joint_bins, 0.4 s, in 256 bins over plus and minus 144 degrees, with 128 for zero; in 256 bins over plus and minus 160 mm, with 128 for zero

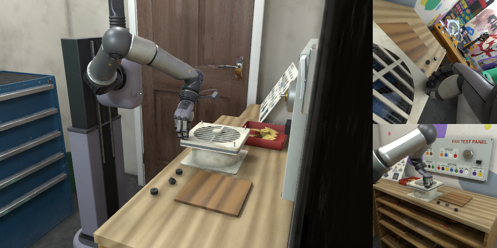R joints 131 36 44 115 -82 -95 155, 427 -190 107, 0 0 -100, -3 -100 0, 17, tips 10 24 104, 20 53 105, 5 54 105, -9 36 47. Torso joints 696. Base. Camera 777 -1035 463, -36 87 -33, 92 38 0

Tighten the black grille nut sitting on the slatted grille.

131 129 128 130 127 128 124 98 129 122 128 128 134 128 128 134 128 128 127 131 128 128 128 128
